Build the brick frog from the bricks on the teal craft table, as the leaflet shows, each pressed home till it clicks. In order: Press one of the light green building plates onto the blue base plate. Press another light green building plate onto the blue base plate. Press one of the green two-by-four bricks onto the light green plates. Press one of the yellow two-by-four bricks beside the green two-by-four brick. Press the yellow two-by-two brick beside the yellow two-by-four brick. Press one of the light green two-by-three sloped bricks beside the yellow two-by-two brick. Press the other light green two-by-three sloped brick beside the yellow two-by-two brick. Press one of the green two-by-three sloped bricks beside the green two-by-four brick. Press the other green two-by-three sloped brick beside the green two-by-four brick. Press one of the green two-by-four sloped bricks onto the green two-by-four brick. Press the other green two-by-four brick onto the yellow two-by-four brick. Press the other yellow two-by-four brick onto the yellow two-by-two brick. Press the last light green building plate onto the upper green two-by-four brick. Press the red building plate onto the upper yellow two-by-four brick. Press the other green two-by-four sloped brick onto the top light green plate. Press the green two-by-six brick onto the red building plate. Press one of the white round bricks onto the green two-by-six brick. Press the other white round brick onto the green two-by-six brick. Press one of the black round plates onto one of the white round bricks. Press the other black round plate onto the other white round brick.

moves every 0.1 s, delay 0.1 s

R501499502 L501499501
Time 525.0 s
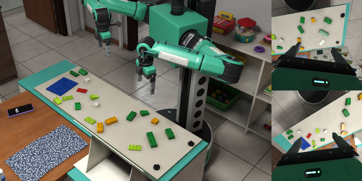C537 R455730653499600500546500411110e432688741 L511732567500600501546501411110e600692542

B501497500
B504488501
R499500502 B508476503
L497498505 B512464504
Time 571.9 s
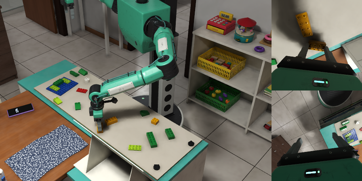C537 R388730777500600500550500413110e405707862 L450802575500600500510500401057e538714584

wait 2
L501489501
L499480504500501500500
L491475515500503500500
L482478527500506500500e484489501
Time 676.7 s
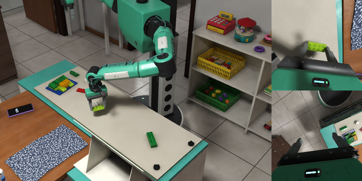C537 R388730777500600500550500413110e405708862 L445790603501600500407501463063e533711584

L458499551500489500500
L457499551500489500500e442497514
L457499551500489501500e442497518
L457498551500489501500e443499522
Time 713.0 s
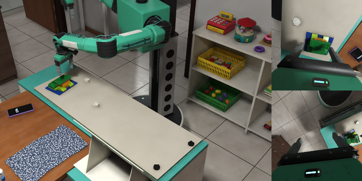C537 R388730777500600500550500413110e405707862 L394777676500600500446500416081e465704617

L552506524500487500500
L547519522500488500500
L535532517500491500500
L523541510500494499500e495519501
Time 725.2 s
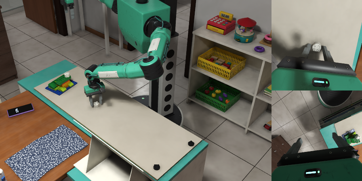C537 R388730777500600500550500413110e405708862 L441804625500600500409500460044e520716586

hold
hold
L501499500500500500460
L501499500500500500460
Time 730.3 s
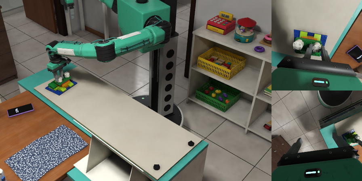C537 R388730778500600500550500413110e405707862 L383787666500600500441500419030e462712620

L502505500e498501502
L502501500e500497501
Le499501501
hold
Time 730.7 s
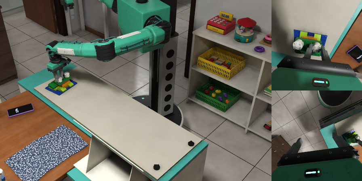C537 R388730777500600500550500413110e405707862 L383787666500600500441500419030e462711620

hold
hold
L502501500500500500514
hold
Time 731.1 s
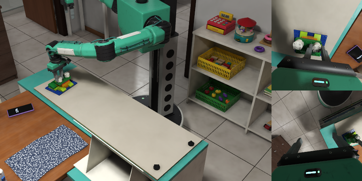C537 R388730777500600500550500413110e405707862 L383787666500600500441500419031e462711620

hold
hold
L502497500
L502489500
L504480498
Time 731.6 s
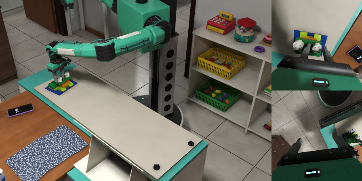C537 R388730777500600500550500413110e405707862 L383788666500600500441500419044e462711620

L515479491
L528485483501501500500e521488479
L542492474501502500500
L551496468500502500500
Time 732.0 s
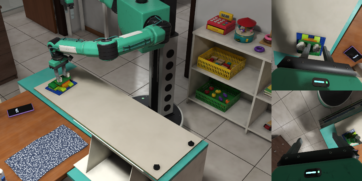C537 R388730778500600500550500413110e405707862 L388780663500600501441500419044e467707615

L556499465500502499500
L556500465500503499500e550497467
L556500465e553496470
L557499465500502500500e558498472
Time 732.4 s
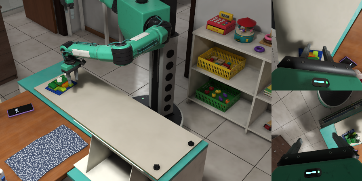C537 R388730777500600500550500413110e405707862 L410780649500600501438500421044e487705599

L557500465500503500500e561501475
L557500464500503499500e560504480
L557500465500502499500e563504484
L557500465500502499500
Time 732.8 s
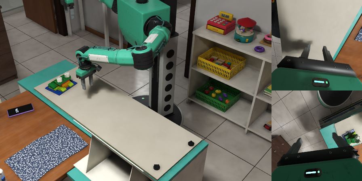C537 R388730777500600500550500413110e405707862 L433780634499600500435500424044e512704588

L557500465500503499500
L556500465500503499500
L556500465500502500500
L556500466500502500500e567509508
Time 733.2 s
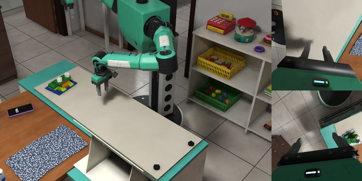C537 R388730777500600500550500413110e405708862 L456780619500600501433500426044e541708585

L556500466500503499500
L556499466500503499500
L556500466500502499500
L556500465500502500500
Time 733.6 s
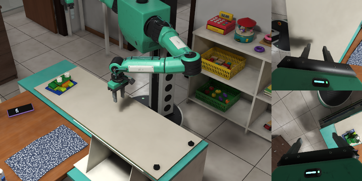C537 R388730777500600500550500413110e405707862 L479780604500600501430500429044e570713589

L555500466500502500500
L555500466500502499500
L555499466499503499500e542516530
L555499465e539518531
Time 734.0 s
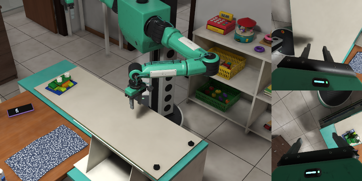C537 R388730777500600500550500413110e405707862 L502780589500600501428500431044e594721601

L555499466500502500500
L555500466500502500500
L556500466500503500500e523509525
L555500466e519508522
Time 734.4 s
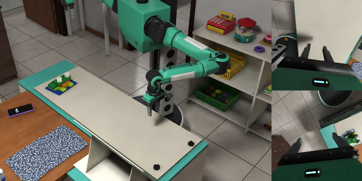C537 R388730777500600500550500413110e405707862 L525780574499600501425500433044e609727614

L555501465499502499500e514508518
L555504466499503499500e511503514
L554509466e509503512
L552514467499502500500e506501508
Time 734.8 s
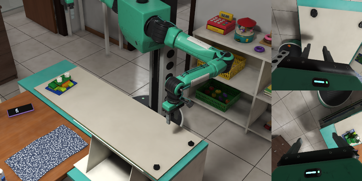C537 R388730777500600500550500413110e405707862 L548781559500600501423500436044e616730622

L544523471499502500500e502501503
L536530478e500501500
L521530486499501500500e499502499
L509524494e498503498
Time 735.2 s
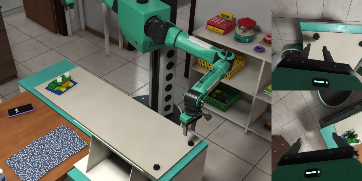C537 R388730777500600500550500413110e405707862 L567790547500600501421500438044e618731624

L502513498
hold
hold
hold
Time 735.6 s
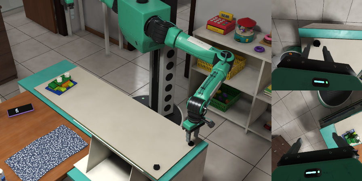C537 R388730777500600500550500413110e405707862 L569797545499600500421500439044e617732624

hold
L500499501
L499499502
hold
hold
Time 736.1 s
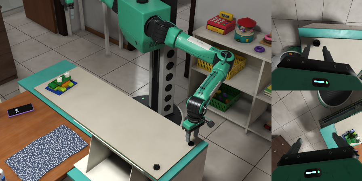C537 R388730777500600500550500413110e405707862 L569797545500600500421499439044e617732624

hold
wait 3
L501510500
L501519500
L501519500500501500500
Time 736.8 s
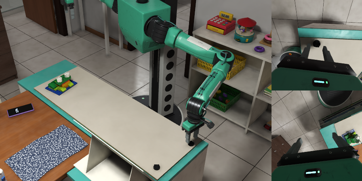C537 R388730777500600500550500413110e405707862 L569800545500600500421500439044e617732624

L500513500
L500507501500500500500
L500503501
L500501501
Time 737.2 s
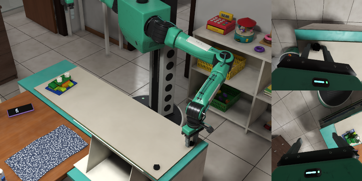C537 R388730777500600500550500413110e405707862 L569805545500600500421500439044e616732623

hold
hold
L500499501500500500460
L501499501500500500460
L501499501500500500466
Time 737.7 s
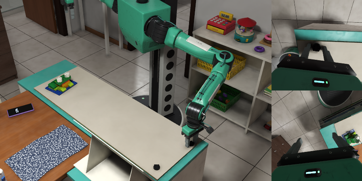C537 R388730777500600500550500413110e405707862 L569806545500600500421500439034e616731623

hold
hold
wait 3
L500488501
L499477502e502502503
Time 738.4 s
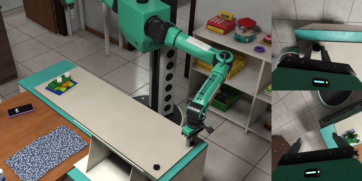C537 R388730777500600500550500413110e405707862 L569805545500600500421500439031e616731623

L493464507
L484457513500499500500
L472458522e502497502
L462464530500498500500e499501499
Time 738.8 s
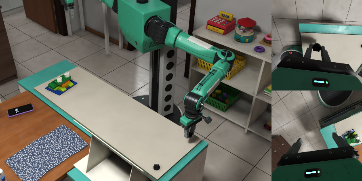C537 R388730777500600500550500413110e405707862 L564790548500600500421500439031e618731624

L455473535500498500500e497499496
L451480537501498500500e494497491
L449487539501498500500e491495487
L449492540501497500500e489496485
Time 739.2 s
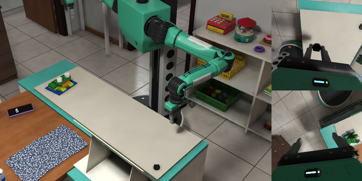C537 R388730777500600500550500413110e405707862 L545780562500600500423500436031e617730623

L448495540e485495481
L448497539500498500500e481493477
L448498539500497500500e478489474
L448499540501497501500e471488471
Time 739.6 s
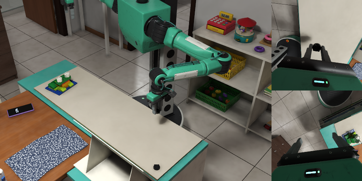C537 R388730777500600500550500413110e405707862 L524778579501600499425500434031e611728616

L448500540501498501500e467487469
L448499540500498501500
L448499540500497500500
L448499539
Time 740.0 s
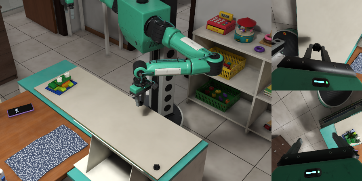C537 R388730777500600500550500413110e405707862 L502778595500600500428500431031e598723603

L448500539501498500500
L448500540501497501500
L449499539500497501500e434480476
L448499539500498501500e430478480
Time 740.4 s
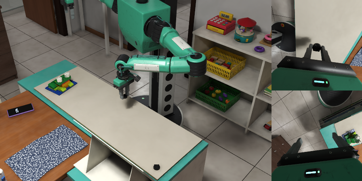C537 R388730777500600500550500413110e405707862 L481779612501600500430501428031e574715590

L448499539500498501500e426481486
L448500540500497501500e425484492
L448499539
L448498539501498500500
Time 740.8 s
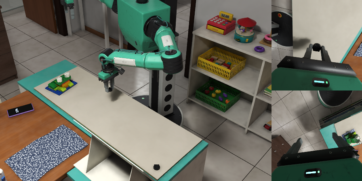C537 R388730777500600500550500413110e405708862 L459779629500600500433500426031e544707585

L448499539501498500500
L448499539500497501500e429494514
L449499538500497501500e434495518
L449499538500498501500e437497522
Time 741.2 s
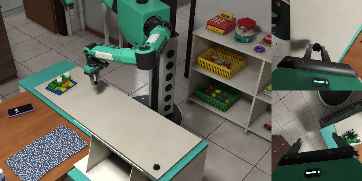C537 R388730777500600500550500413110e405707862 L437779645501600501436501424031e513704588

L449500538500498501500e439500526
L449499538500498501500e441502530
L449499538500497501500e445502533
L449499537e448503536
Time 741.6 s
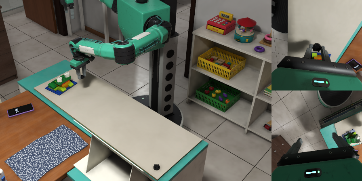C537 R388730777500600500550500413110e405707862 L416779662501600501438501422031e487703599

L452499535500498501500e454505536
L458499532500498501500e460506535
L468502524500498501500e471506528
L479503515e482504519
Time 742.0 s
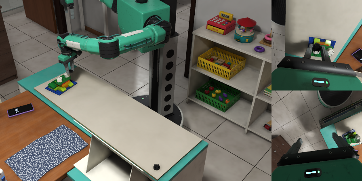C537 R388730778500600500550500413110e405707862 L399779675501600501440501420031e468704615

L490502506
hold
L501500499
hold
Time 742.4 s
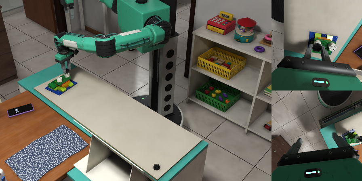C537 R388730777500600500550500413110e405707862 L393780680500600501441501419031e463705620

hold
hold
L502499499
hold
L502499499
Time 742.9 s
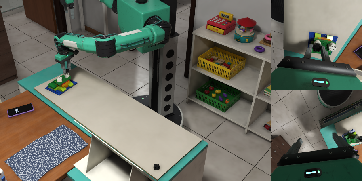C537 R388730777500600500550500413110e405707862 L393780679500600501441501419031e463705620

L502499499
hold
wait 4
L500502500
L499504500
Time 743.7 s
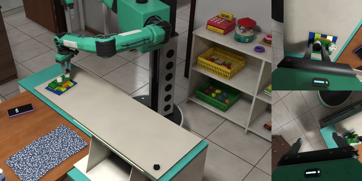C537 R388730777500600500550500413110e405707862 L393780679500600501441501419031e463705620

L500506500
L500506500
L500505500
L499502500
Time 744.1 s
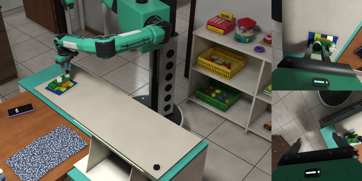C537 R388730777500600500550500413110e405707862 L392782679500600501441501419031e462707620

L500501499
L501501498
L502506498
L502510499
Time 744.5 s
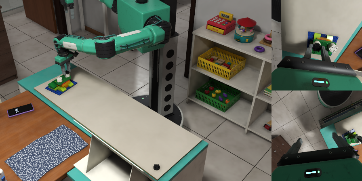C537 R388730777500600500550500413110e405707862 L392783679500600501441501419031e462707620

L502510499
hold
L502504499
L502501499
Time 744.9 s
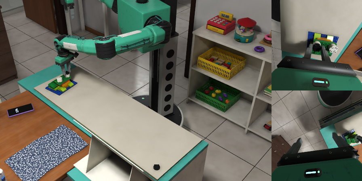C537 R388730778500600500550500413110e405707862 L392784679500600501441501419031e462708620

L502500499
hold
hold
hold
L502500499500500500514
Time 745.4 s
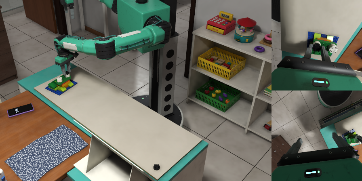C537 R388730777500600500550500413110e405707862 L392784679500600501441501419031e462708620

hold
hold
hold
L501497500
L502490498
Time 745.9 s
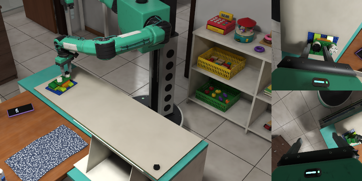C537 R388730777500600500550500413110e405707862 L392784679500600501441501419045e462708620

L506482493500499500500
L516483481500498500500e516490484
L527489468500496500500e528491473
L536495456500495500500e539494465
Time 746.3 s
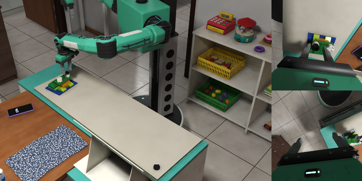C537 R388730778500600500550500413110e405707862 L395779676500600501442501419045e466705617

L540498450500495500500e546497463
L542499448500495500500e550499464
L543499448500495500500e553500467
L543499447500494500500e554501471
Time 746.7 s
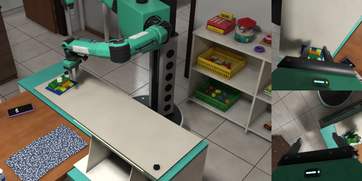C537 R388730777500600500550500413110e405707862 L410778656499600501448500415045e484703601

L543500447500494499500e555502475
L542499448500495499500e555503479
L542499448500495499500e555504483
L542500448500495500500e557505486
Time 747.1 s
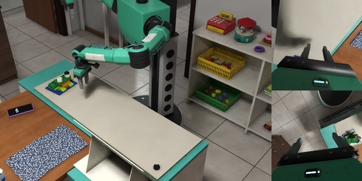C537 R388730777500600500550500413110e405708862 L425778636499600501454500411045e508704590

L542500448500495500500e556506490
L542499448500494500500e554506494
L542499448500494499500
L542500448500494499500
